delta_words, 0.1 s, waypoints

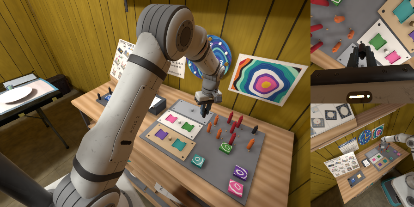R 230 511 554, 1 100 0, -98 1 -18, 16. Camera 660, -2 63 78, 100 4 0

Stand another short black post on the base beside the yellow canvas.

R left 75 up 4 away 28 ccw 1 close 16
